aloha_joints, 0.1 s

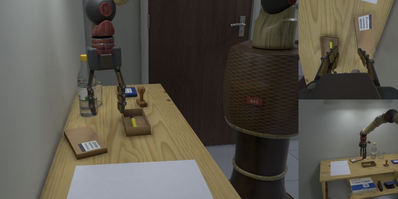R joints 23 47 21 61 0 51 -78, 709 -284 87, -1 1 -100, 82 -57 -1, 69. Torso joints 249. Camera 1273 297 371, -76 -57 -31, -60 80 0
[0.399, 0.815, 0.369, 1.072, 0.005, 0.893, -1.369, 0.52, 0.249]

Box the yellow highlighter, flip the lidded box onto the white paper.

[0.387, 0.973, 0.281, 0.892, 0.006, 0.994, -1.443, 0.72, 0.249]
